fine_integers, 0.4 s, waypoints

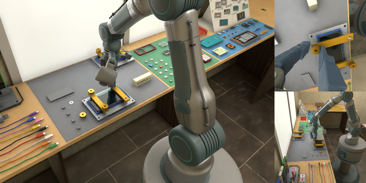R 452 -194 60, -3 5 -100, -54 84 6, 32. Base. Camera 22 474 760, 30 -67 -68, -88 -47 6
45204,-19445,5967,8895,-30000,-920,3189,0,0,0

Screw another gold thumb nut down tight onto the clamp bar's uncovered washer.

44602,-20565,5922,21471,-22396,-730,3188,1,3,0
